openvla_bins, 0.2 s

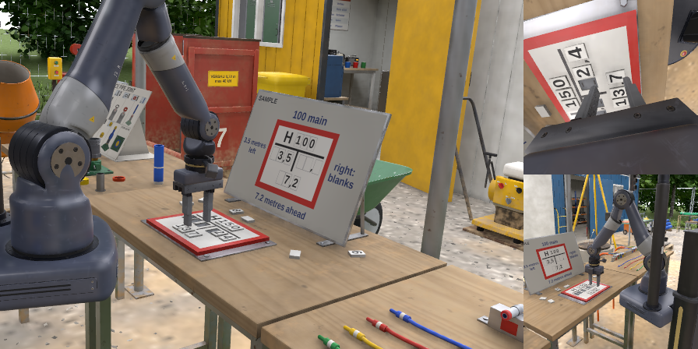R -152 104 1337, -6 97 24, -74 12 -66, 45. Base. Camera 486, 6 -97 -24

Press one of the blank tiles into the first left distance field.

146 118 150 131 74 115 104 128 128 128
